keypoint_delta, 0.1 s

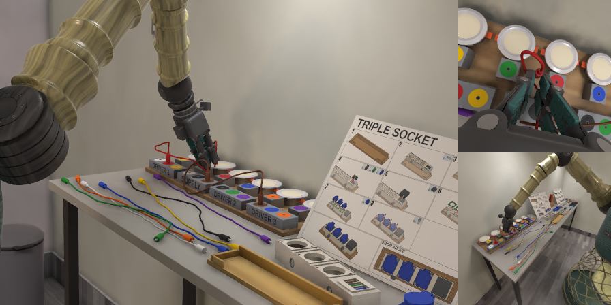R -39 504 1987, 39 89 26, 57 -1 -82, 12. Camera 1422, 1 24 97, 100 -4 0

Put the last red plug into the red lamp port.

R519506471507501491494501510
